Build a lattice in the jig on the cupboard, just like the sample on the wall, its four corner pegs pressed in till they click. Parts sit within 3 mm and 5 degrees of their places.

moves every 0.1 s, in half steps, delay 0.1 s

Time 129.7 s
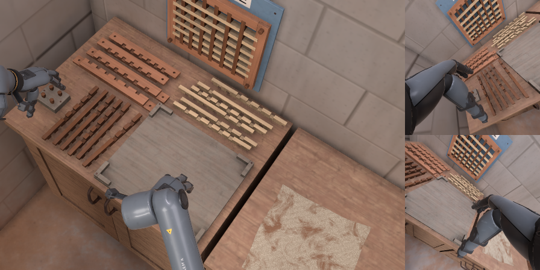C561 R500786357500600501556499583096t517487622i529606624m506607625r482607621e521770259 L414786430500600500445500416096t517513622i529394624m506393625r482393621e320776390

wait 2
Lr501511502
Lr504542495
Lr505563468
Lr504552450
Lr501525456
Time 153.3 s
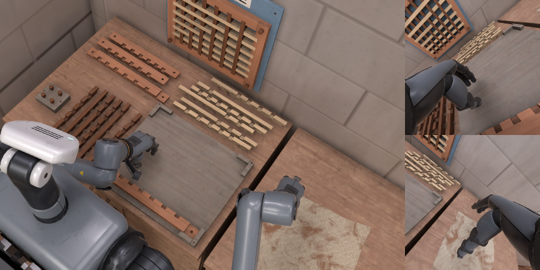C561 R577799363500600500557500582096t517487622i529606623m506607625r487540567e538796269 L481832415504600504443505418040t517482624i526425625m506425624r487460567e377805403

L472500606502500501500e460458529
L472500606e462456528
L470498606e468458525
L471500604e475464520
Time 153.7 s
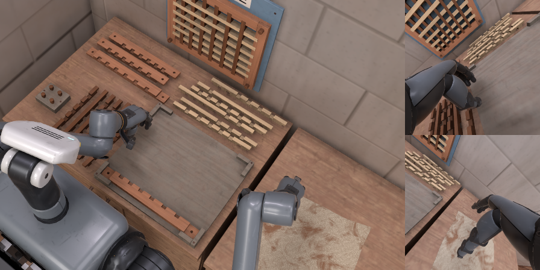C561 R577800363500600500557500582096t517487622i529606623m506607625r487540567e538795269 L475832438504600504443505418040t517482624i526425625m506425624r487460567e369796409

L471500604e480466520
L472498606503498500500e486468519
L472498606e492470522
L472500606502500501500
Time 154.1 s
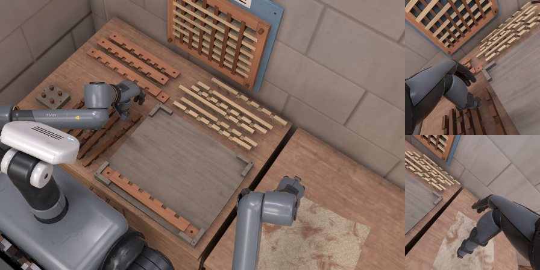C561 R577800363500600500557500582096t517487622i529606623m506607625r487540567e538796269 L469832460503600504443505418040t517482624i526425625m506425624r487460567e366789414

L471500604
L471500604
L472498606
L471500604
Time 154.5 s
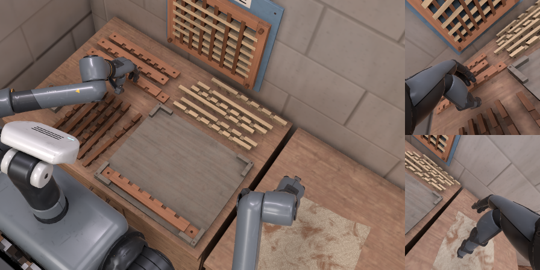C561 R577800363500600500557500582096t517487622i529606623m506607625r487540567e538796269 L462832483503600504443505418040t517482624i526425625m506425624r487460567e367784419

L472510600
L475524590
L486538556
L493542523
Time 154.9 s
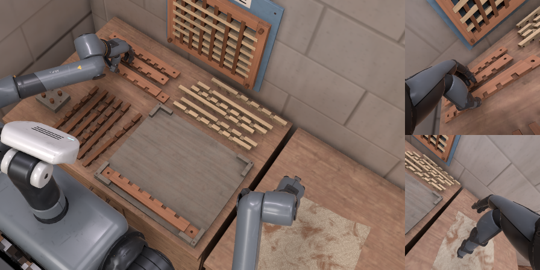C561 R577800363500600500557500582096t517487622i529606623m506607625r487540567e538796269 L457836501503600504443505418040t517482624i526425625m506425624r487460567e372783423

L500528503
L500510497
L500502497502500501500
hold
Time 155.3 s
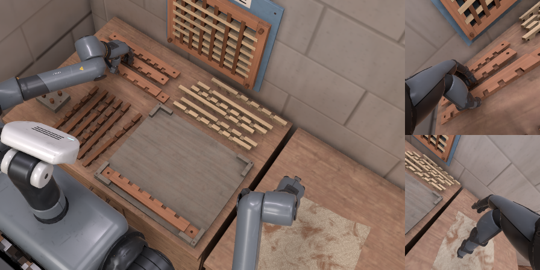C561 R577800363500600500557500582096t517487622i529606623m506607625r487540567e538796269 L457840502502600505443505418040t517482624i526425625m506425624r487460567e373785422

hold
L501506498t501494499i500503499m500503499r500500499
L501512498t500498500i500502500m500501500r500499500
L500518500t501493499i500503500m500503500r500500499
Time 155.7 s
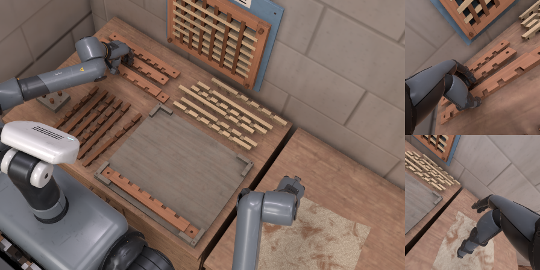C561 R577800363500600500557500582096t517487622i529606623m506607625r487540567e538796269 L457841502502600505443505418035t517478623i526427624m506427624r487460566e373785422

L500522500502498501500t500502501i500500501m500500501r500500501
L498520499t500502500
L498514499i500499500m500499500
L500508500
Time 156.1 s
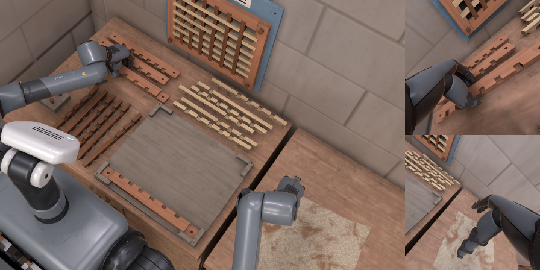C561 R577800363500600500557500582096t517487622i529606623m506607625r487540567e538796269 L457845502502600505443505418036t517480623i526427625m506427625r487460567e374787421

L500506500
hold
hold
hold
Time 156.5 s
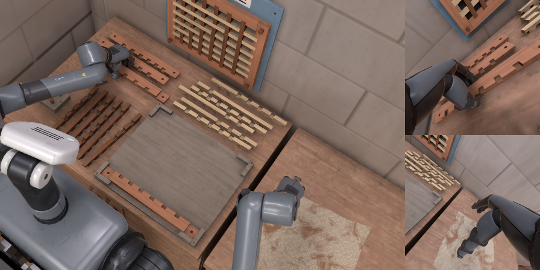C561 R577800363500600500557500582096t517487622i529606623m506607625r487540567e538796269 L457846502502600506443506418037t517480623i526427625m506427624r487460567e374787421

hold
Lm500499501
Lt500495500i500505500m500504500
hold
L500504500i500505500m500505500
Lt499500500i500501500m500501500
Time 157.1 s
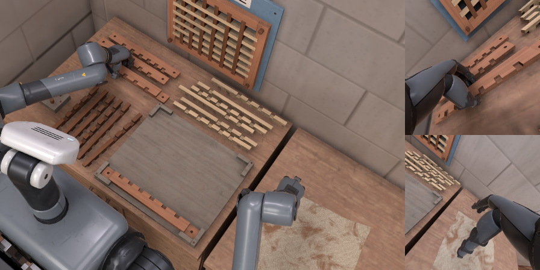C561 R577800363500600500557500582096t517487622i529606623m506607625r487540567e538796269 L457846502502600506443506418032t517478624i526430625m506430625r487460567e374787421

Lt501485497i499507498m500506498r500500498
Lt503471491i499514496m500513495r500500497
L500496500t505462485i498520494m500518493
L500484500r500500497
L502462501t505462485i498521494m500519493r500500497
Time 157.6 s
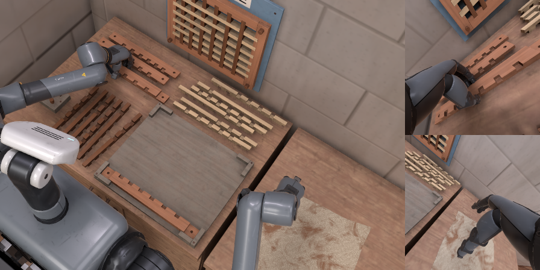C561 R577800363500600500557500582096t517487622i529606623m506607625r487540567e538796269 L457845502501600505444505418028t517475623i526431625m506431624r487460564e374787421

L503442497i498521493r500500497e485470511
L516436482t505463484r500500497
L541444459500502497500
L561464439t505462484r500500497
